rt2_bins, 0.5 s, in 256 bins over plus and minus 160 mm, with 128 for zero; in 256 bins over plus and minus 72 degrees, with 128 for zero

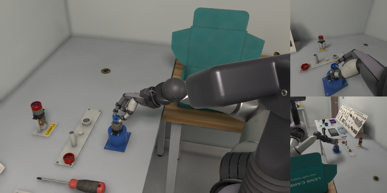R 460 -236 104, 39 60 -70, 84 -54 0, 11, tips 13 23 105, 13 55 106, 6 37 56, -8 35 50. Base. Camera 102 297 658, 36 -72 -60, -89 -45 1

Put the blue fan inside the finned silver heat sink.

0 129 127 125 129 128 128 255 128 128 128 128 128 128 128 128 128 128 128 128 128 128 128
